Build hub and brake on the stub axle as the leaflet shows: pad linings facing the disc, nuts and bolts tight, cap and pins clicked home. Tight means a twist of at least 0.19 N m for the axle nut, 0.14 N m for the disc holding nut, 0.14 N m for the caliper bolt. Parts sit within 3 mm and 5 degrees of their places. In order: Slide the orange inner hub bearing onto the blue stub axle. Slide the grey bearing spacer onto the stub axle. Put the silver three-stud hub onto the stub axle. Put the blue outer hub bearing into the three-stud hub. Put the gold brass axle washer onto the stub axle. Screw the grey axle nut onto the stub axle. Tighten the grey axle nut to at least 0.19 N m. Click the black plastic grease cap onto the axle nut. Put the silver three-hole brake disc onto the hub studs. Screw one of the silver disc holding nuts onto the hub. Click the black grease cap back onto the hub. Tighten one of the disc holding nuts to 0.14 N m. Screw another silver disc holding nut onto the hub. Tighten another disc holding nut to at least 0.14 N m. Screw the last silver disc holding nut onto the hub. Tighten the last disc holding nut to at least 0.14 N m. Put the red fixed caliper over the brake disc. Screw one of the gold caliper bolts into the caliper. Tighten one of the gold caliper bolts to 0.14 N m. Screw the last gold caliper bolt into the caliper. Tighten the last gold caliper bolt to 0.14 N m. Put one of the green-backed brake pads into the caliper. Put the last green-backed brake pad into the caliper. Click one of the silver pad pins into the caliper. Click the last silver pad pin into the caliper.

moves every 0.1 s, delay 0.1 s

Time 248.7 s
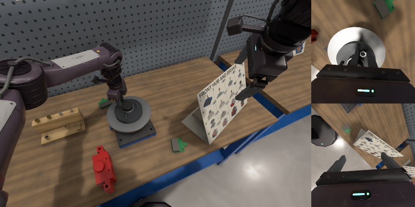C551 R558570328500596529520472594110e612509257 L454650372500600501520499598024e425556307 E500550

hold
L499500498500501500500
L499500498500515500500
L499500498500534500500
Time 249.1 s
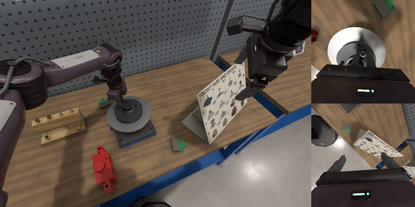C551 R558570328500596529520472594110e612509257 L454650372500600501524499597019e425556307 E500550

L499500498500544500500
L499500498500545500500
L499500498500545500500
L499500498500544501500e510490502
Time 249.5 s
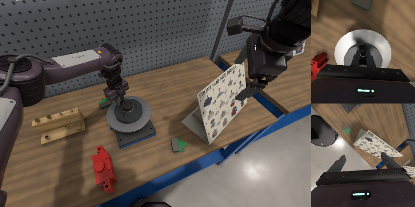C551 R558571328500596529520472594110e612509257 L454650372500600500578499563019e426552307 E500550

L499500498500530501500
L499500498500512500500
hold
hold
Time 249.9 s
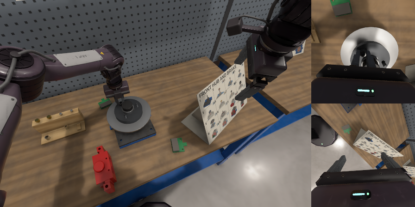C551 R558571328500596529520472594110e612509257 L454650372500600500595500531019e427550308 E500550

L499500498500499500510
L499500498500499500507
hold
hold
hold
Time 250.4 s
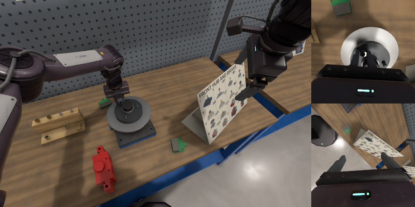C551 R558571328500596529520472594110e612509257 L454650372500600500595500532029e427550307 E500550

hold
L500498499500493500500
L500498499500475500500
L499499498500460500500
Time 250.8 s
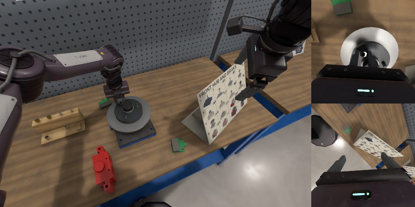C551 R558571328500596529520472594110e612509257 L454650372500600500591500541026e427551308 E500550

L498500498500455500500
L499500498500455500500
L500500497500455500500
L500499498500462500500
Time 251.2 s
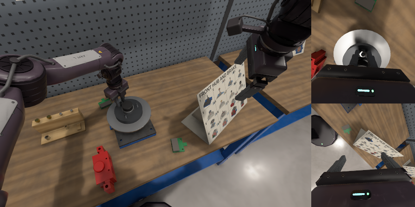C551 R558571328500596529520472594110e612509257 L454650372500600500545500589026e426556307 E500550

L499499498500479500500
hold
hold
L499499498500501500475
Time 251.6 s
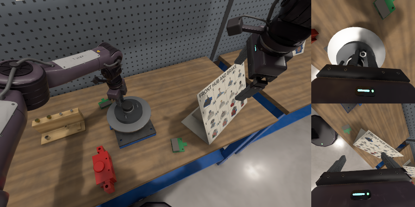C551 R558571328500596529520472594110e612509257 L454650372500600500519500598026e426557307 E500550

hold
hold
hold
hold
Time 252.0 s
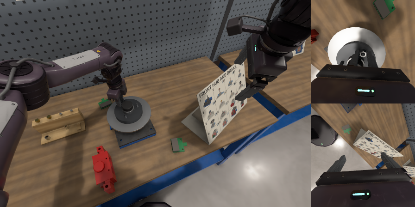C551 R558571328500596529520472594110e612509257 L454650372500600500520500598019e426557307 E500550

hold
L500499498500501500500
L500499498500515500500
L500500498500534500500
L500500498500544500500e507491502
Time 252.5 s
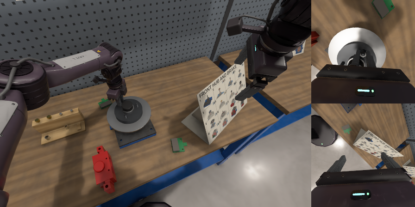C551 R558571328500596529520472594110e612509257 L454650372500600500536500593019e426555307 E500550

L500500498500546500500
L500500498500545500500
L500500498500544500500
L499500498500530500500
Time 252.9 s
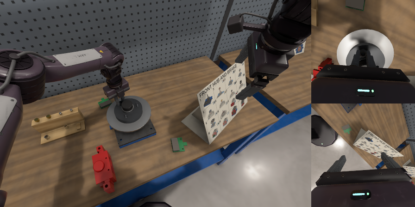C551 R558570328500596529520472594110e612509257 L454649372500600500587500549019e428550308 E500550

L499500497500511500500
L499500497500502500500
hold
L499500498500500500510
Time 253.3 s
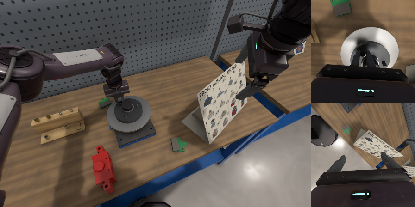C551 R558570328500596529520472594110e612509257 L454649372500600500595500531019e427549307 E500550

L499500498500499500507
hold
hold
hold
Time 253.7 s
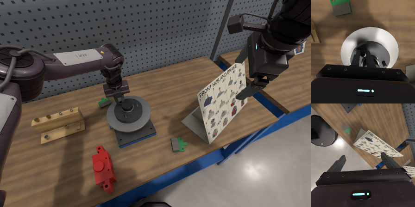C551 R558570328500596529520472594110e612509257 L454649372500600500595500532019e428549308 E500550

L499499498
L499498498500499500500
L500498498500484500500
L500499499501466500500
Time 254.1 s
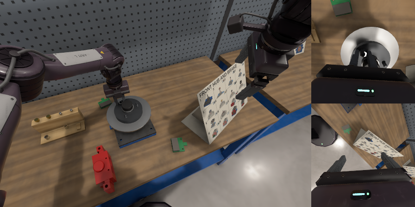C551 R558570328500596529520472594110e612509257 L454649372500600500594500535026e427550307 E500550

L499500499501457500500
L498500498500455499500
L499499498500454499500
L499499498500455500500
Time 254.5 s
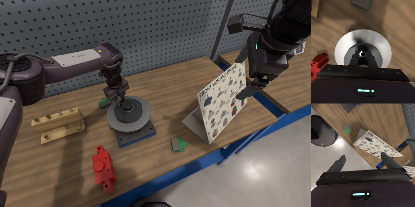C551 R558570328500596529520472594110e612509257 L454649372500600500553499585026e425554307 E500550

L499499498500470500500
hold
hold
L500500497
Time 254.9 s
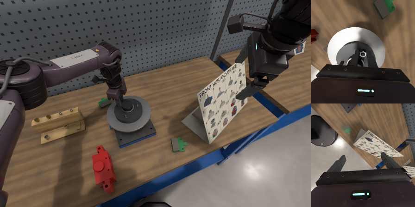C551 R558570328500596529520472594110e612509257 L454649372500600501520499598026e425556307 E500550

L500500497500500500475
L500500498
hold
hold
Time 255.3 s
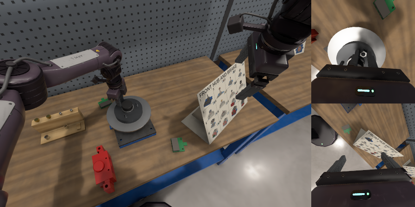C551 R558570328500596529520472594110e612509257 L454649372500600501520499598026e425556307 E500550

hold
hold
L499499498500503500500
L499499498500519500500
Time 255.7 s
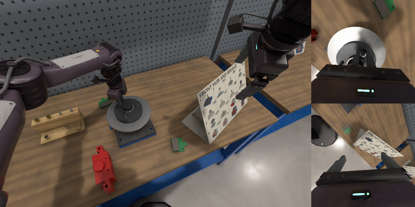C551 R558570328500596529520472594110e612509257 L454649372500600500520500598019e425556307 E500550

L499499498500537500500
L499499498500544500500e508489501
L499499498500545500500
L499499498500546500500
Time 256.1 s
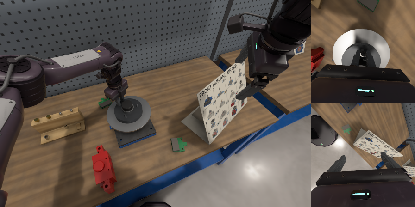C551 R558570328500596529520471594110e612509257 L454650372500600500568500573019e426552307 E500550

L499499498500543500500
L499499498500526500500
hold
hold
